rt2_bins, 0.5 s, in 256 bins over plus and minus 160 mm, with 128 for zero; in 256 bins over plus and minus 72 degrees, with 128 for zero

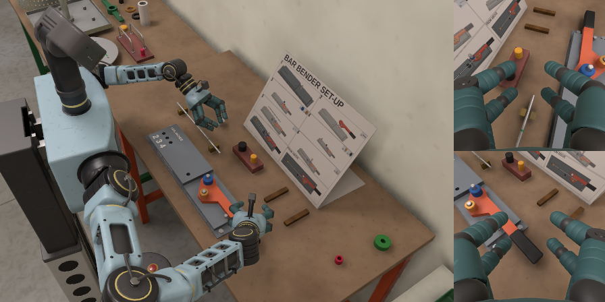R 406 -263 164, 43 70 -57, 85 -53 0, 47, tips 19 -32 131, 19 31 131, -19 30 131, -19 -31 131. L 455 118 151, 40 -73 -56, -88 -48 0, 31, tips 19 25 130, 19 -22 130, -19 -23 130, -19 23 130. Base. Camera 84 -869 1145, 26 63 -73, 93 -38 0

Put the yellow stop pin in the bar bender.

0 128 128 128 128 128 128 148 128 128 128 128 128 128 128 128 128 128 128 128 182 67 97 129 129 123 171 128 129 129 128 124 129 128 126 129 128 130 129 128 128 128
